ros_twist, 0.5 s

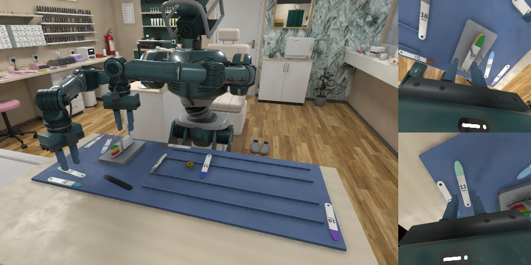R 603 -247 47, -1 0 -100, -99 14 1, 30. L 439 -142 116, 0 0 -100, 19 -98 0, 30. Base. Camera 1073 310 442, -87 -25 -43, -27 96 0

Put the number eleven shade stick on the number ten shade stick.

right_twist: {linear: {x: -0.001, y: 0.000, z: -0.002}, angular: {x: 0.00, y: 0.00, z: 0.00}}
right_gripper: {position: 0.030}
left_twist: {linear: {x: 0.041, y: 0.192, z: 0.029}, angular: {x: 0.01, y: 0.00, z: 1.77}}
left_gripper: {position: 0.030}
cmd_vel: {linear: {x: 0.000, y: 0.000}, angular: {z: 0.000}}
